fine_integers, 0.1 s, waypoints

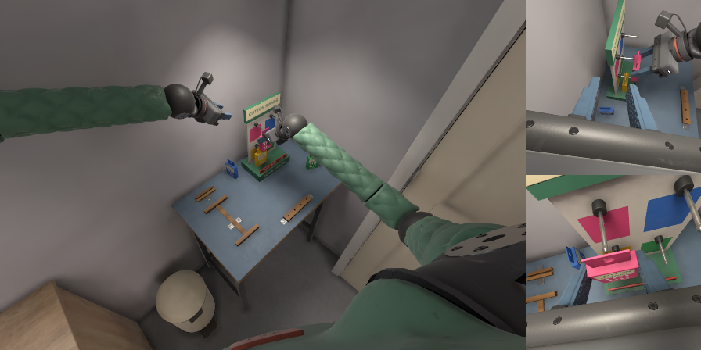R 859 -350 1014, 67 24 -70, 33 -94 0, 57. L 828 -179 1208, 44 -65 -61, -89 -37 -25, 36. Base. Head -23 49. Camera 138 -34 1693, 60 -25 -76, -39 -92 0
85871,-35006,101403,-27395,-4635,-11505,5705,82759,-17866,120799,20666,-15714,12028,3645,0,0,0,-3960,8581

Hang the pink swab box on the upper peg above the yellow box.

87082,-34582,101396,-27448,-4799,-11371,5470,82763,-17852,120787,20692,-15700,11909,3645,1,-1,1,-4068,8516
